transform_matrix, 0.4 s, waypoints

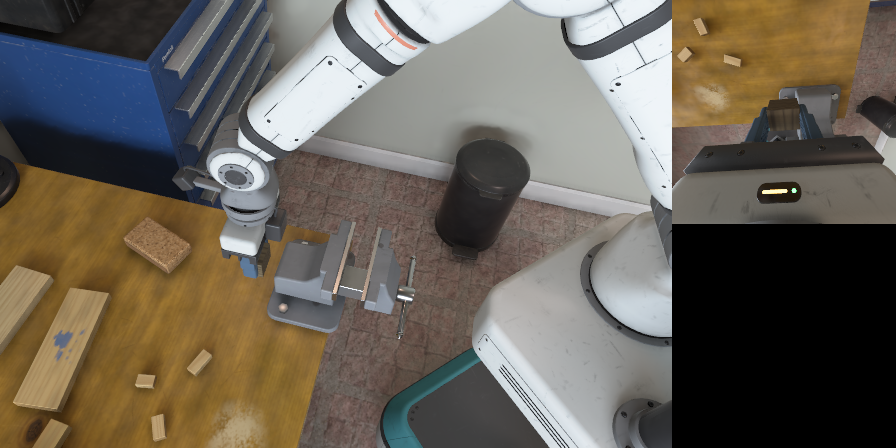R 398 424 175, 1 2 -100, 72 -69 0, 40. Camera 10 557 823, 48 -34 -81, -52 -85 5
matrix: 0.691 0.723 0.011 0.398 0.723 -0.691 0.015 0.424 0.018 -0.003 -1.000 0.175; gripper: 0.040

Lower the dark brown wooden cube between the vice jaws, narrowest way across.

matrix: 0.704 0.710 0.010 0.341 0.710 -0.704 0.002 0.273 0.008 0.006 -1.000 0.166; gripper: 0.001
